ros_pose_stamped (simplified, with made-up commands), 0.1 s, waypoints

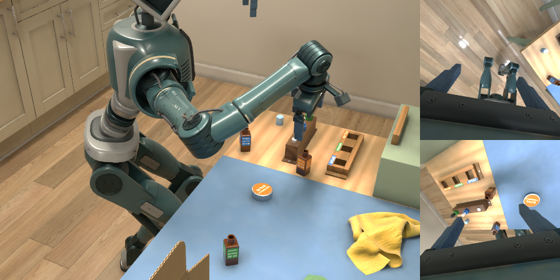R 403 -426 1016, 14 31 -94, -62 -72 -32, 110. L 377 177 1100, 0 0 -100, 0 -100 0, 110. Base. Camera -10 -1495 1687, 12 83 -55, 99 -15 0
right_pose: {position: {x: 0.4028, y: -0.4263, z: 1.0159}, orientation: {x: -0.927, y: 0.335, z: -0.013, w: 0.170}}
right_gripper: {position: 0.1100}
left_pose: {position: {x: 0.3773, y: 0.1771, z: 1.1004}, orientation: {x: 1.000, y: 0.000, z: 0.001, w: 0.001}}
left_gripper: {position: 0.1100}
base: {forward: 0.0000, left: 0.0000, turn_left: 0.000}

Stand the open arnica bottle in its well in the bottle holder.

right_pose: {position: {x: 0.3496, y: -0.5348, z: 0.9640}, orientation: {x: -0.871, y: 0.474, z: -0.011, w: 0.132}}
left_pose: {position: {x: 0.3771, y: 0.1771, z: 1.1005}, orientation: {x: 1.000, y: 0.000, z: 0.001, w: 0.000}}
base: {forward: 0.0007, left: 0.0003, turn_left: 0.001}
